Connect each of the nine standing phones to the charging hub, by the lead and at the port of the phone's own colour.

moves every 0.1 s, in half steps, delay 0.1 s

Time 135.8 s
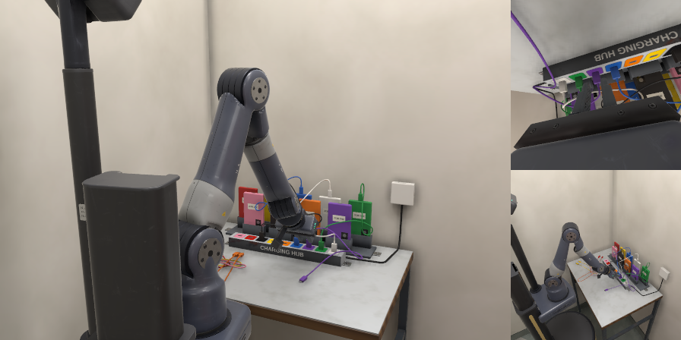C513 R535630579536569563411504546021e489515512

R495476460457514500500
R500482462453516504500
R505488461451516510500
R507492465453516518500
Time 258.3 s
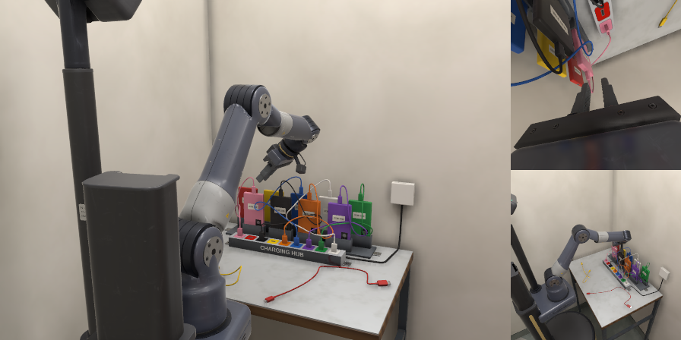C513 R500594617441573535441491420023e493523527

R474500446475542526500
R474500450475544526500
R476500454475544526500
R477500456475542526500
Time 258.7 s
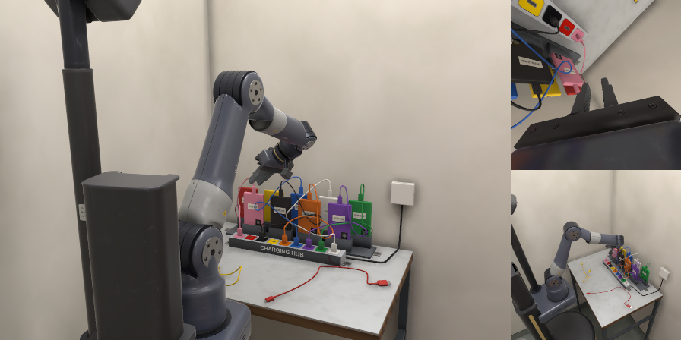C513 R495594606440568542423465447023e488516517

R478504457475542526500
R477504460476542528500
R475504461476542528500
R474506464476542528500
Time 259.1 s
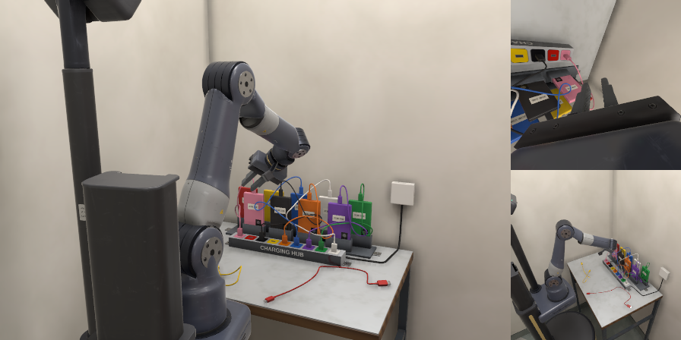C513 R490595597441564550421441482023e483512509

R473508466476542528500
R474512468476540528500
R472514472475538529500
R469516475474538532500
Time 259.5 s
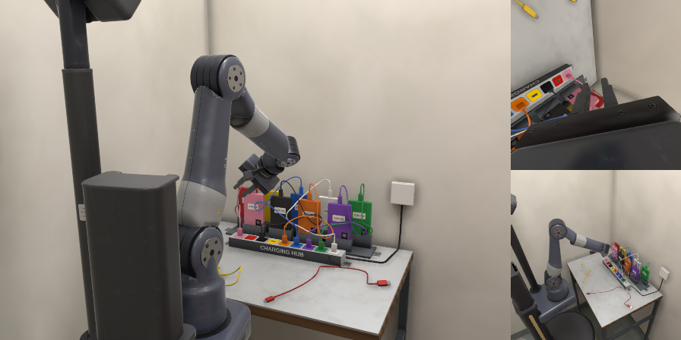C513 R484597590444561556436425517023e478510502

R467522481474538532500
R468526487474538532500
R469530496472536533500
R469532505469534532500
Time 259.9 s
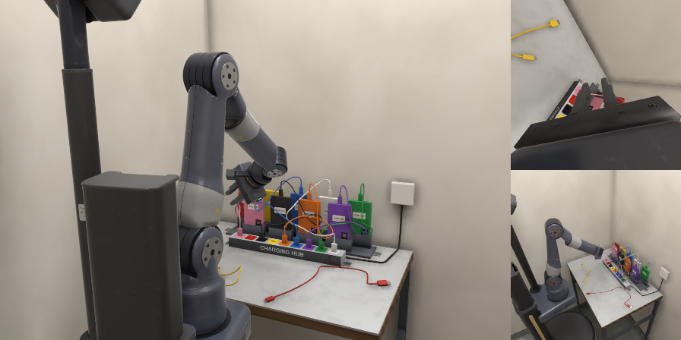C513 R477603586446559560465420548023e476509501

R470534507469534532500
R466534504469536532500
R465532498469536532500
R464532492468534530500
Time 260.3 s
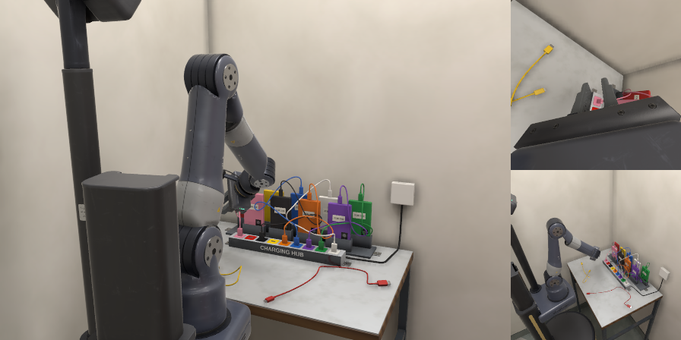C513 R469610588448561560500430571023e476510505

R460530485468534530500
R459528478468536530500
R457526470467536528500
R456526464466536527500
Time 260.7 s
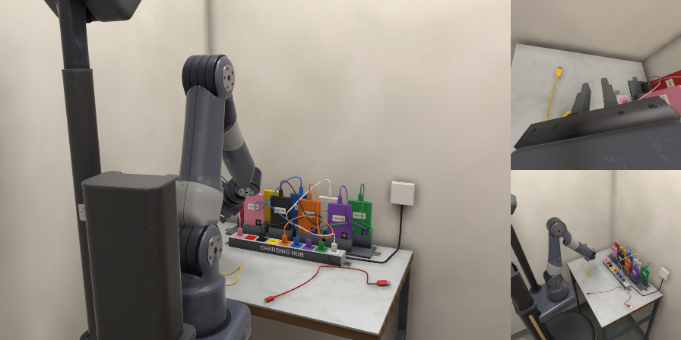C513 R461617584449563559535453581023e473510506

R450530456465534527500
R446536454464532526500
R450550461465522519500
R457564470470508511500
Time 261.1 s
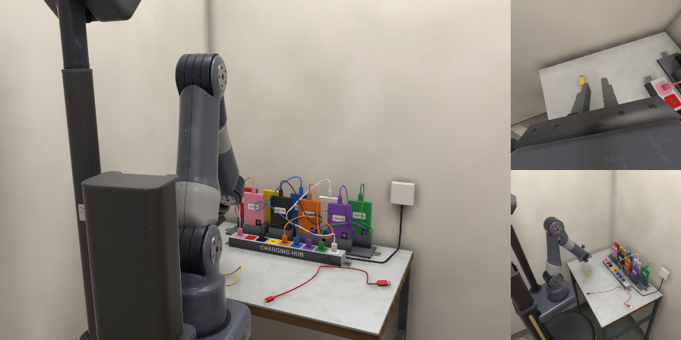C513 R450624575451569553561484577023e470510507

R472560485477500508500
R487542498487496505500
R496522502494496501500
R498510501
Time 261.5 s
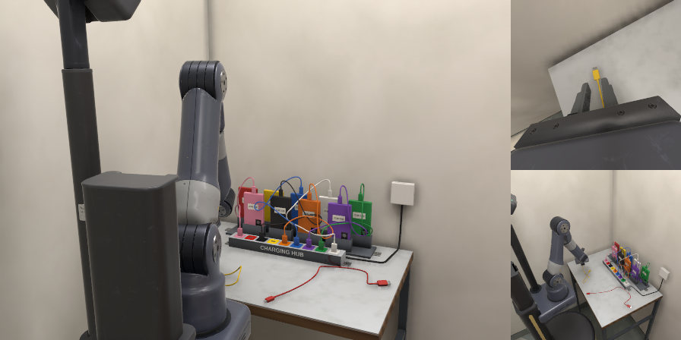C513 R444636573447574543562499578023e470514519

hold
hold
hold
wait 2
R492512506498502501500
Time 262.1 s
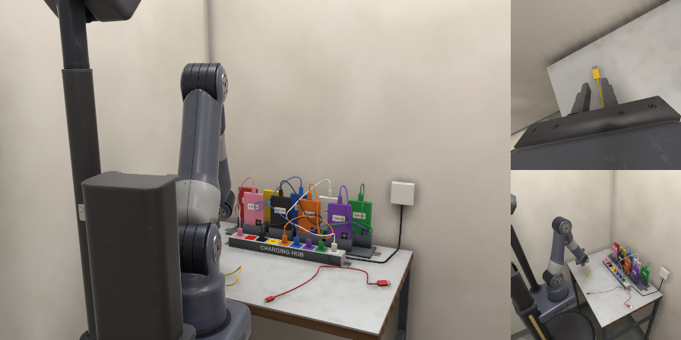C513 R444637573447574542562499579023e470514519

R484526513
R476538519
R474538520
R477534516
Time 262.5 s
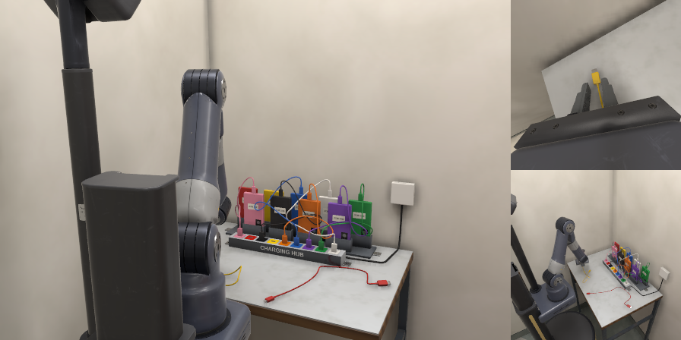C513 R439644577448574542562500578023e468519530

R484524513
R490514507
R495506503
hold
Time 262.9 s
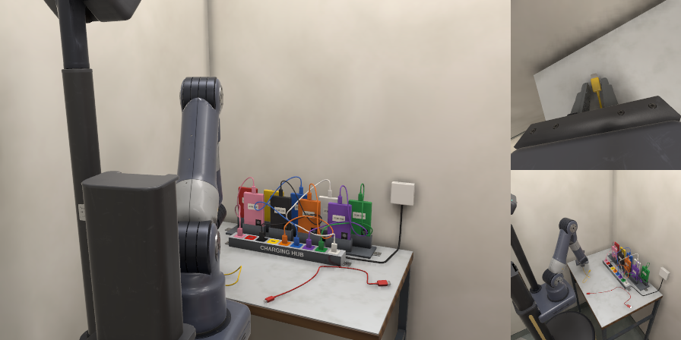C513 R437648579448574542562500578023e467522534

R500500500
hold
R500500500500500500477
hold
hold
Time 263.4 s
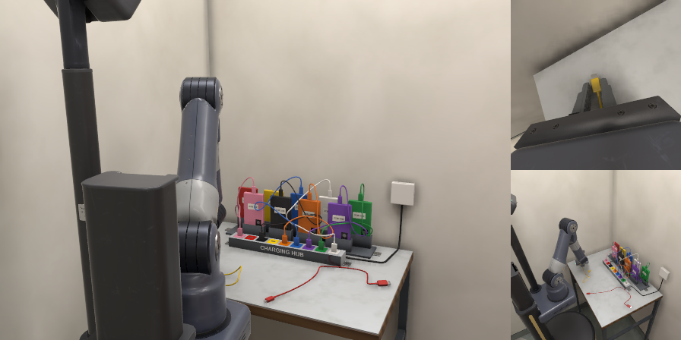C513 R436648579448574542562500578015e467522534

hold
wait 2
R502476499505500502500
R503450501512500498500
R515428503521494489500
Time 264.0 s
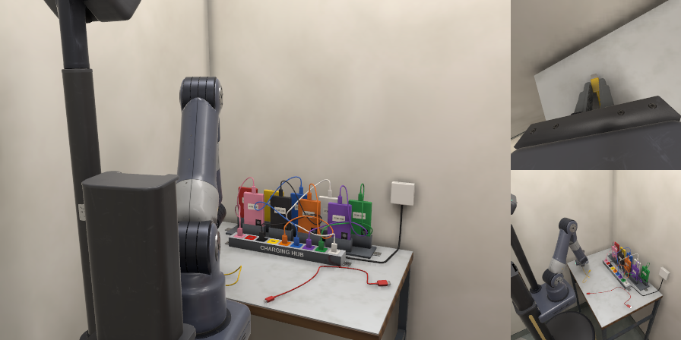C513 R437644579447573544562498578015e467519529

R531420507527488479500
R554438512526484468500
R568462519523480458500
R570480518516478453500
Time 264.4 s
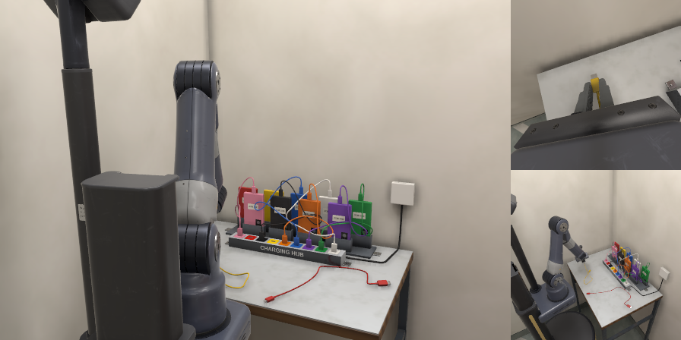C513 R445630581457573553551472581015e468511512

R566488513510478450500
R562490511507476449500
R560492507507476449500
R562492502508474451500
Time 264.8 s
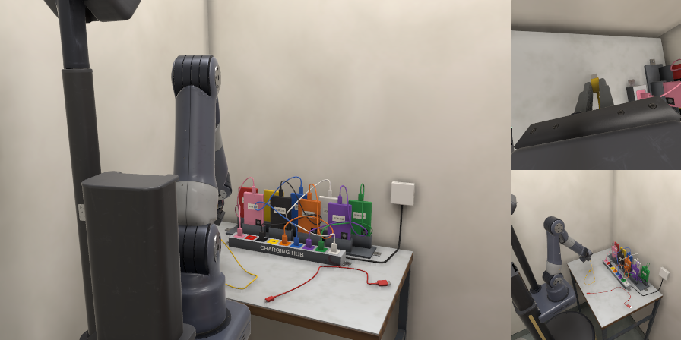C513 R459627584476581553521451585015e467510506

R560490498509472452500
R563492494509472452500
R563492492509472452500
R562492490509472452500
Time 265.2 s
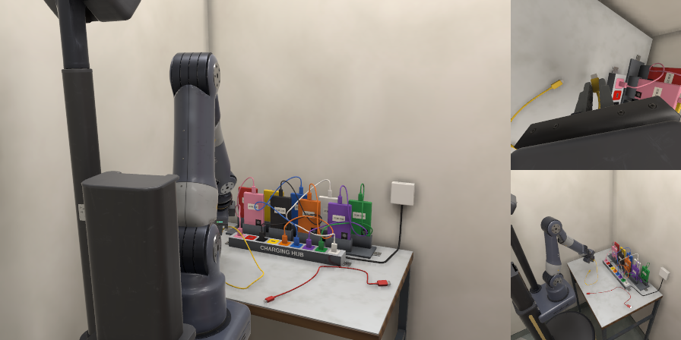C513 R473626584495583556484444581015e468508502

R560492489507472453500
R561492491505474453500
R563492494504474451500
R564494501499476451500
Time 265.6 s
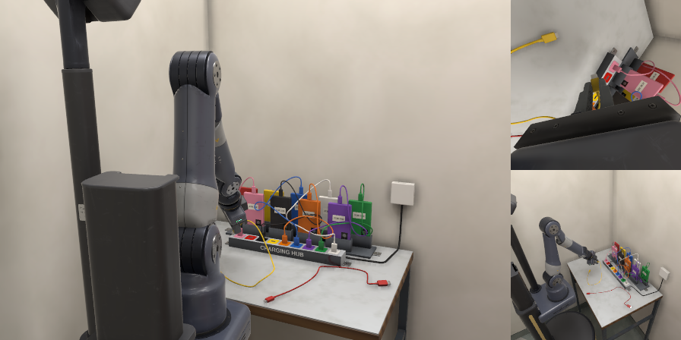C513 R486623582512578561448453571015e468508500

R564496510497478452500
R561496522497478454500
R558496533497476459500
R555498550499474460500
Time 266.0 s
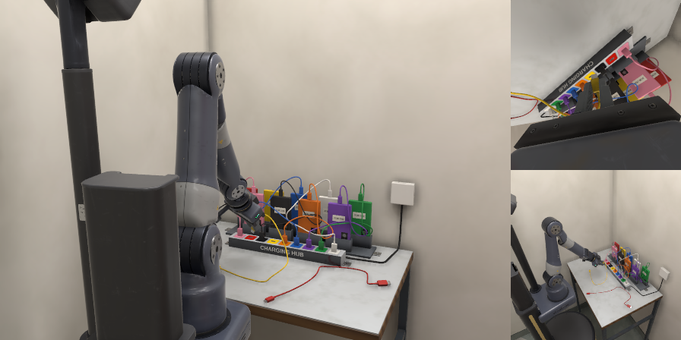C513 R499622586528572564423477559015e471510506

R552506561503474462500
R543528557501478472500
R531546542496486484500
R516546523495494494500
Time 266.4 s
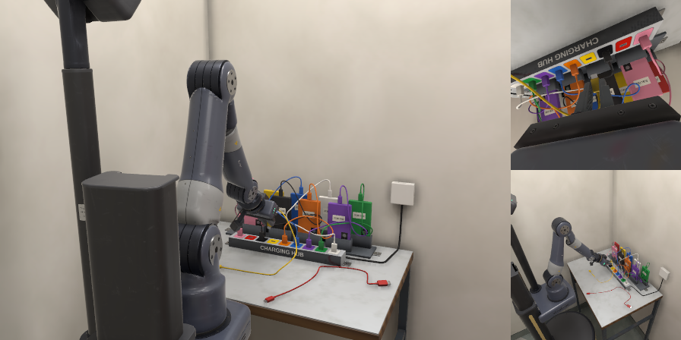C513 R510626598532565569411497545015e478516521

R505532506493498499500
R501516497
R501508497
R501504497
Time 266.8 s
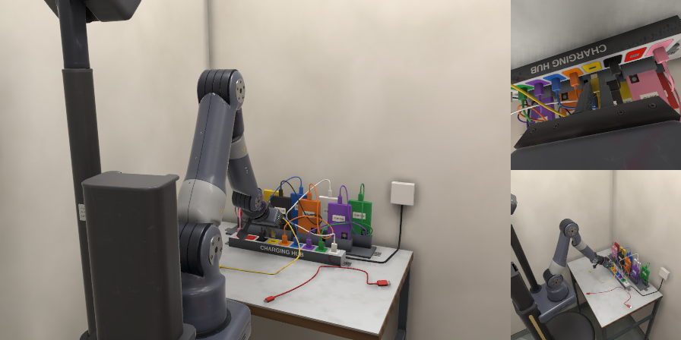C513 R511632600532567567410500543015e480518525

hold
R499498498
hold
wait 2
R499506498503502501500
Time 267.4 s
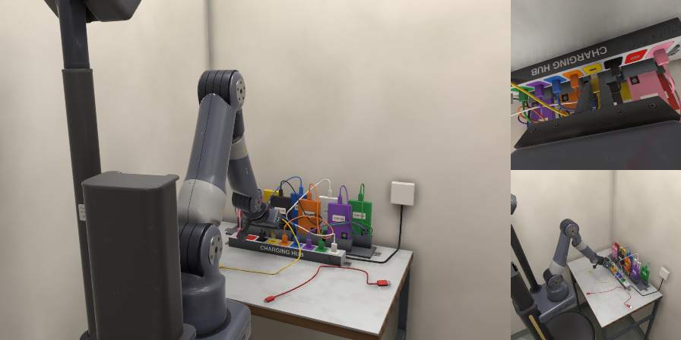C513 R511633600532567567410500543015e480518525

R499512498504502500500
R499512498
R499510498
R499512498
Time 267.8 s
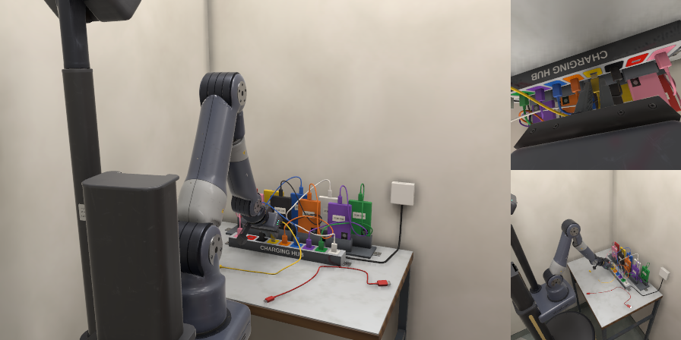C513 R511635600533566568410499544015e481520528

R499514498
R501518497
R500524500
R500528500
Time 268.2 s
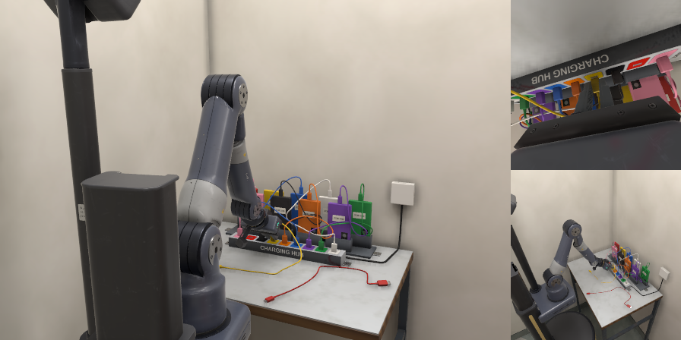C513 R511637600533564569410499544015e481521530

R499528498
R499528498
R499526498
R502518499
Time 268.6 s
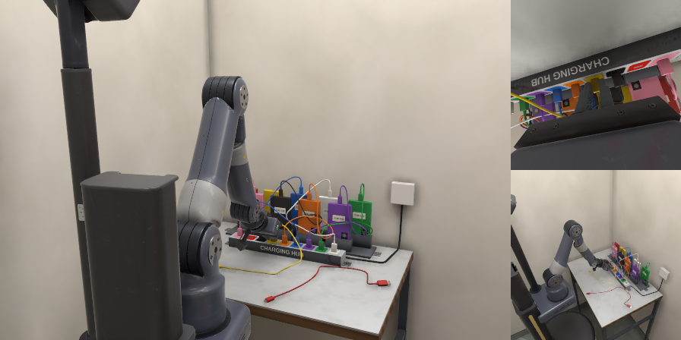C513 R511638600534563570410500544015e482522531

R502510499
R502502499
R501496497
hold
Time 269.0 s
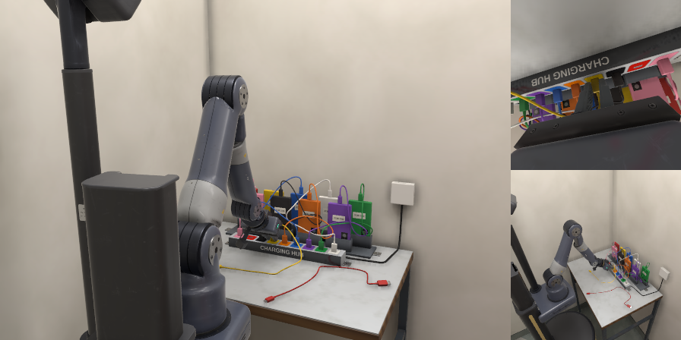C513 R511638600533565568410499544015e481521530

hold
R501496497500500500510
R501496497500500500508
hold
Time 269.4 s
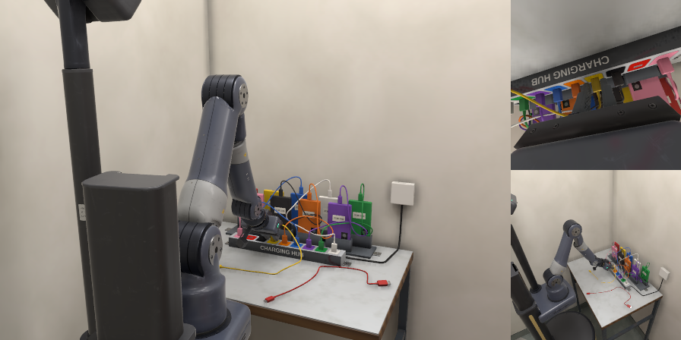C513 R511637600533566568410499544024e481521529

hold
R499498498500500500503
R494488488
R487476475500500500495
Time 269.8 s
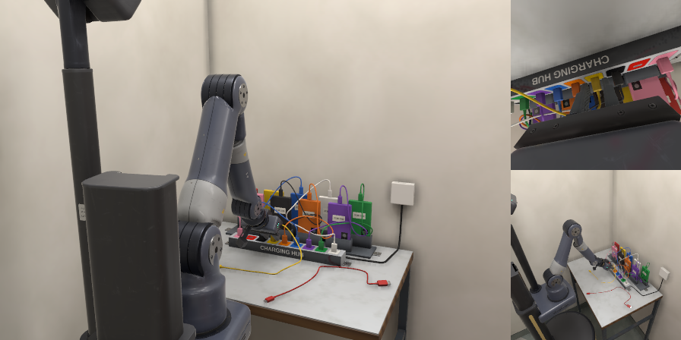C513 R510636599533566568410499544026e481520528

R481464460500504504500
R476458454502508512500
R471464452498516526500
R469474458494524539500
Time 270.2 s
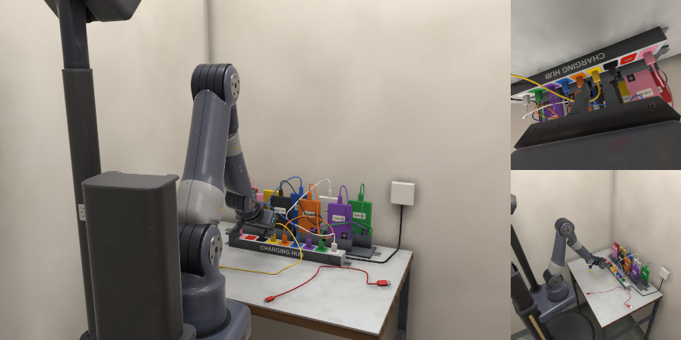C513 R505628589530569566414490550022e475513515

R468484465493528547500
R470492468491530548500
R472494472489530548500
R472494472487532548500
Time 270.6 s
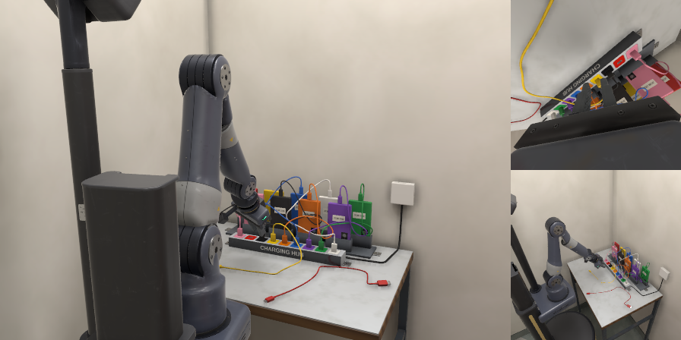C513 R498626582516582555435467568021e472509504

R473496474485532549500
R474498475485530549500
R475500477487530548500
R475500477487530549500
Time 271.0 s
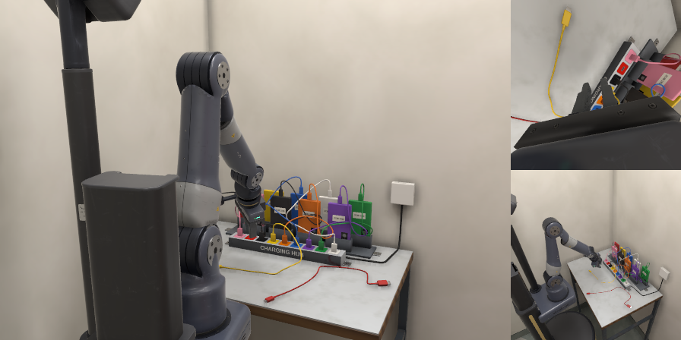C513 R492625577496590544468457584021e472509501

R475502477486528550500
R475502477483528549500
R475502477480526549500
R472506476478526550500
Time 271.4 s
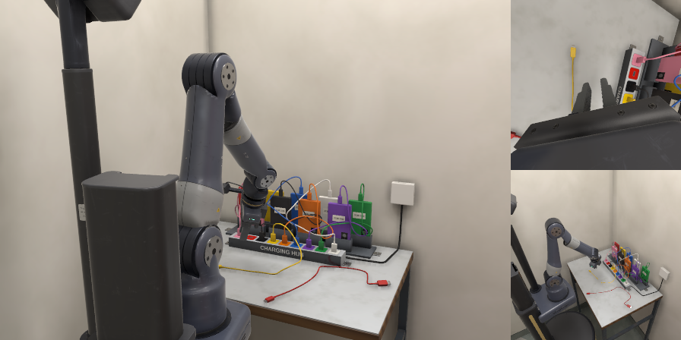C513 R487626572471589536503463593021e476510504

R473510478478524548500
R474516480476522549500
R476526485476518544500
R479534491476514540500
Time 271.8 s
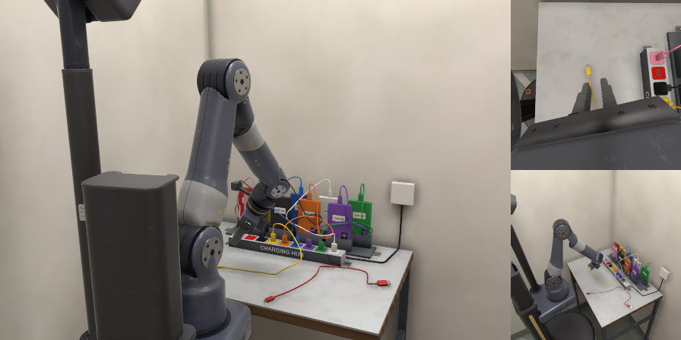C513 R481630568446579528528486595021e485514512

R487536496482506525500
R490532498489502513500
R496520500
R497510499498498501500
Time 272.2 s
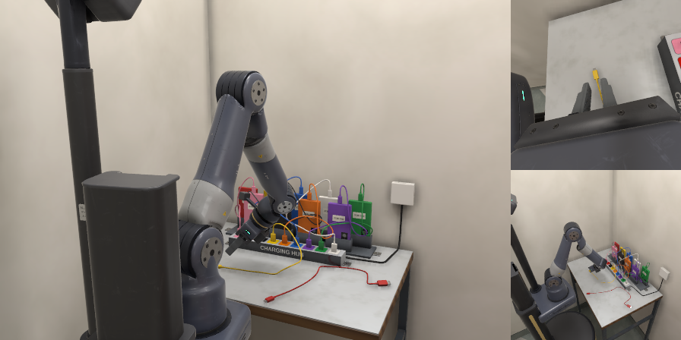C513 R478636567437574522532499595021e492519521

hold
hold
hold
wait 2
R489514501
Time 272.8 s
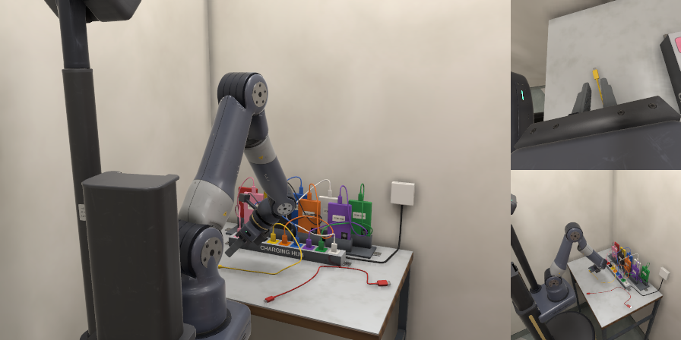C513 R478637567436574521531500595021e492520521

R479528504500502500500
R470536507
R469538509
R472534508
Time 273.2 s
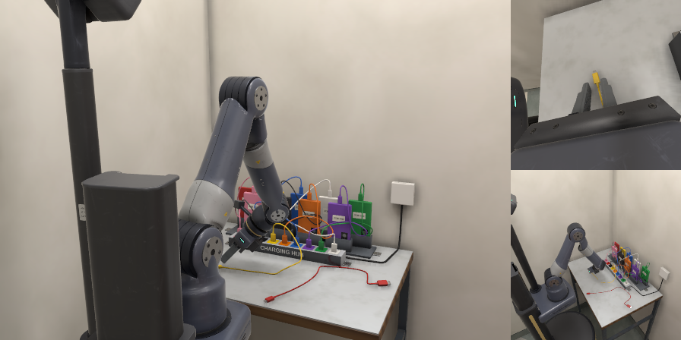C513 R472644569436574521532500595021e492523528

R480524506
R488512502
R494506501
hold
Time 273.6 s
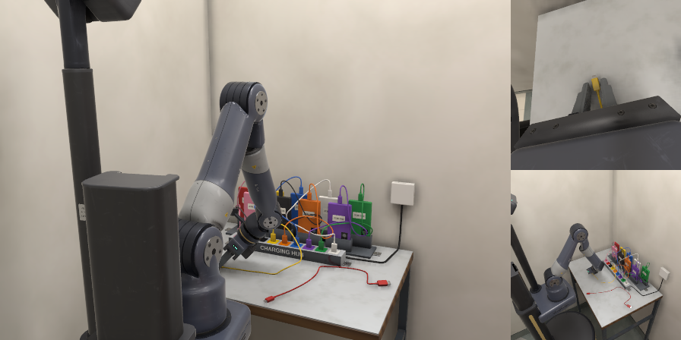C513 R469648570437574522532500595021e492526531

hold
R500500500500500500479
hold
R499500498
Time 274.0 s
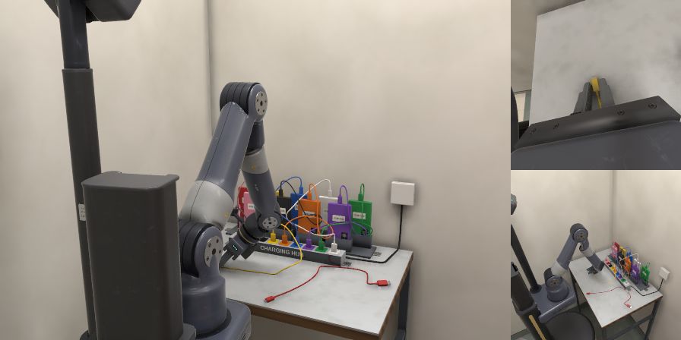C513 R469648570437574522532500595012e492526531

hold
hold
hold
R499476498505500497500
R500450500511500492500
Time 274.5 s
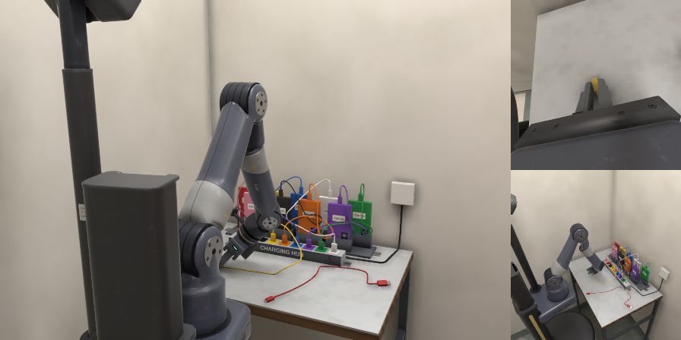C513 R469647570437574522532500595012e491524530

R505426506520494483500
R514414518527486474500
R523422535529478465500
R533438550527472457500
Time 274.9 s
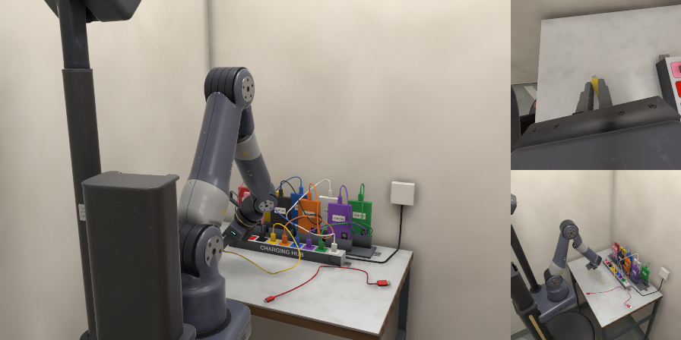C513 R471631573447579531524479595012e480513513

R537454558524470456500
R540460560522470455500
R540464560518470452500
R539464558518470452500
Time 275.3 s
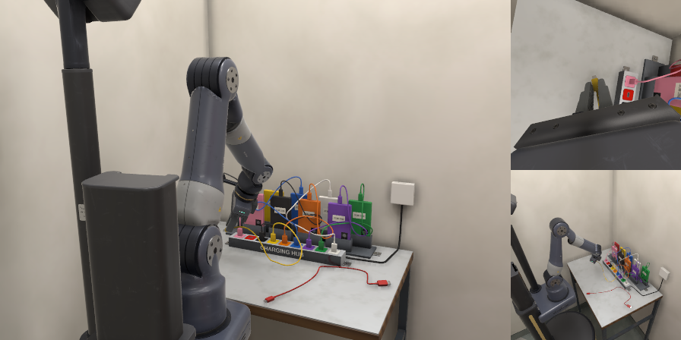C513 R479621586468588535491460591012e475511509

R539464558520470451500
R539464558518472452500
R540464560517472451500
R540464560517472451500
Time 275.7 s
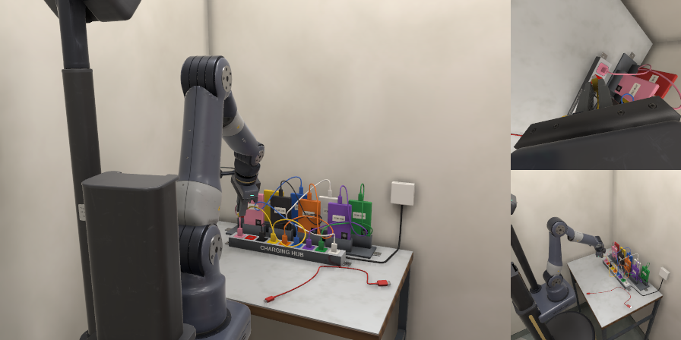C513 R488613599493590543456458580012e472511509

R542462564517472451500
R543460565517472451500
R548456570517472451500
R550454573517474451500
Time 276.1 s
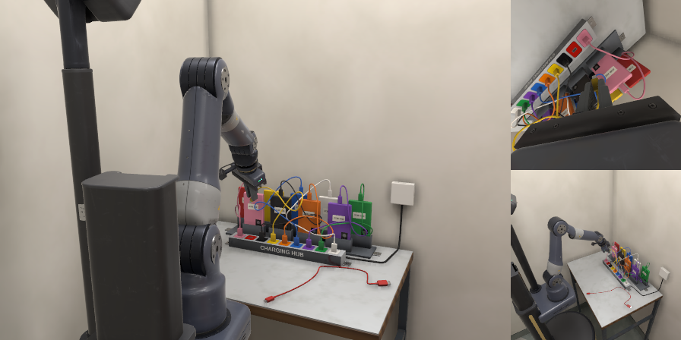C513 R497605613515582555427472562012e472512513

R554452582518476452500
R554454582516478458500
R551480572510484468500
R541510557503492480500
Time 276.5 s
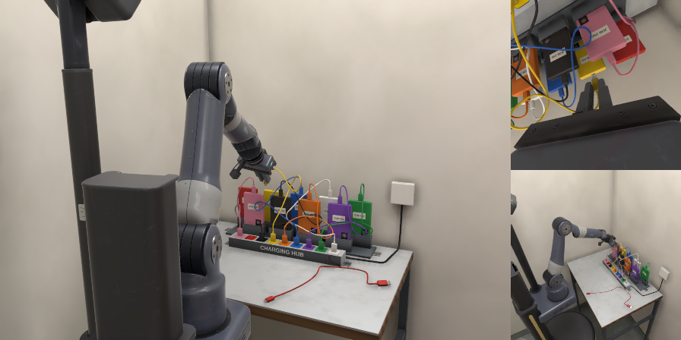C513 R509595631529567568411493545012e474516522

R525528530
R509530509497500499500
R501520497
R501510497
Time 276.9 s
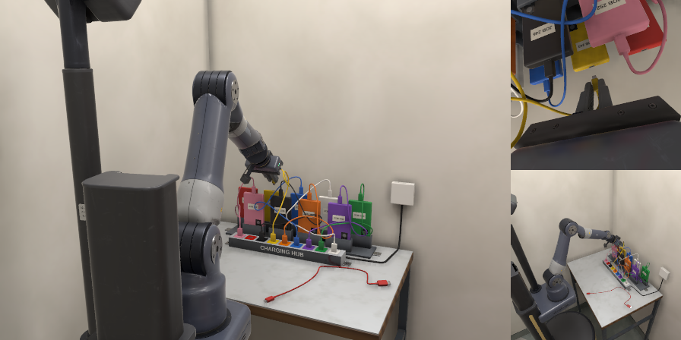C513 R513601638532566568410499543012e476519528

R501504497498500501500
hold
hold
hold
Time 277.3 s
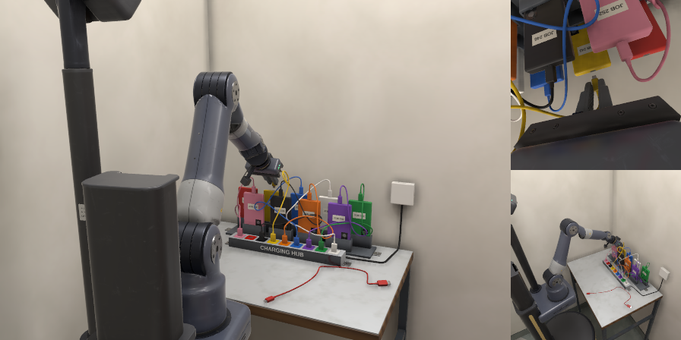C513 R513602637531567567410499544012e476519528

hold
R498504496
R498510496
R499512498
R501510497
